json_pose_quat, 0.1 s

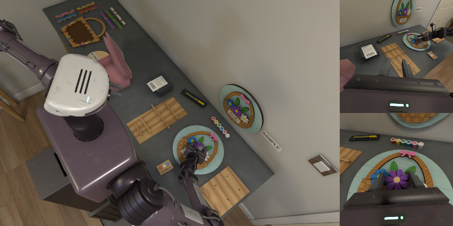R 496 -98 891, 74 34 -58, 41 -91 -1, 69. L 264 339 1107, 69 -51 -51, -59 -81 0, 30. Base. Camera 74 -308 2063, 30 36 -88, 81 -58 4
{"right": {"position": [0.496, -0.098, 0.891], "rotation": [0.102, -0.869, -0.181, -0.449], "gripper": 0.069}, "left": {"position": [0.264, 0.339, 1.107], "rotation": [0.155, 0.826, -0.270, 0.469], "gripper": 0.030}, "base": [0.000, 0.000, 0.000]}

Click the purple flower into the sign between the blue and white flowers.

{"right": {"position": [0.497, -0.097, 0.894], "rotation": [0.103, -0.868, -0.180, -0.451], "gripper": 0.058}, "left": {"position": [0.263, 0.339, 1.107]}}
